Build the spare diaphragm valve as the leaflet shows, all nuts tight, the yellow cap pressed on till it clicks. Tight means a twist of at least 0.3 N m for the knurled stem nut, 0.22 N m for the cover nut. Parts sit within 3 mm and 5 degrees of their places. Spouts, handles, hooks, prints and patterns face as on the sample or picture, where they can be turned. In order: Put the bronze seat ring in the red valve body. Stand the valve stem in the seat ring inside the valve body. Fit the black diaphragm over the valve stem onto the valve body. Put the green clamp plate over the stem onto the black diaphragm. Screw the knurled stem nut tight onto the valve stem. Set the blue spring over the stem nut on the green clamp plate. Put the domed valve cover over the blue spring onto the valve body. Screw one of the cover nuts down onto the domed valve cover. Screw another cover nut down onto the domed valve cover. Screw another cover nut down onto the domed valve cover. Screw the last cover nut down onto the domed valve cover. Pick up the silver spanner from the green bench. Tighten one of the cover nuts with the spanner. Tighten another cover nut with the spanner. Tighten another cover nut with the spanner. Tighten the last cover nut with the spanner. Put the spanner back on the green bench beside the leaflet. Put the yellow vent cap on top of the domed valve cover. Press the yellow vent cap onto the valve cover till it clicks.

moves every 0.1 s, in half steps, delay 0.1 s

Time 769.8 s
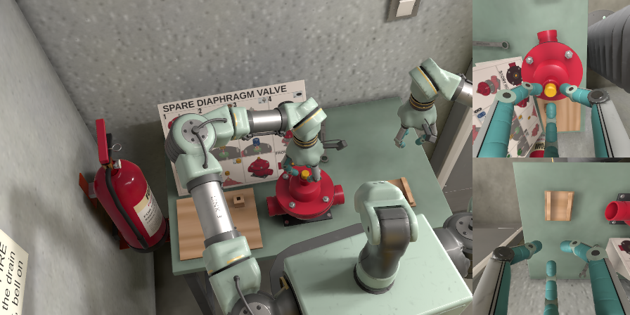C555 R591777448500600500408500538034t500474647i522513647m478513646e649733411 L517776425501600503549502413033t500524647i521488646m479488646e455696395

hold
L497494497
hold
hold
hold
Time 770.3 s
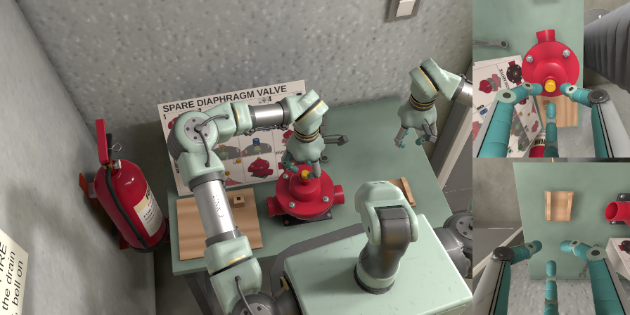C555 R591777448500600500408500538034t500474647i522513647m478513646e649733411 L517772425500600500549500413033t500524647i521488646m479488646e456694395

Lt500496500i497502500m503502500
Lt500495500i496502500m504502500
Lt500495500m504502500
Lt500495500i496502500m504502500
Lt500495500i496502500m504502500
